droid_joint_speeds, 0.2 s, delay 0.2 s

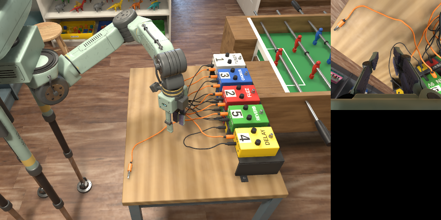R joints -37 106 74 108 -108 -96 -31, 658 -159 146, 5 -3 -100, 68 73 1, 36. Torso joints 612. Base. Camera 583 -745 843, 5 68 -73, 100 -8 0

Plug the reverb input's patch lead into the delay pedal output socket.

[0.17, -0.08, -0.19, 0.54, -0.11, 0.02, 0.43, 0.70, 0.001, 0.000, 0.000, 0.00]
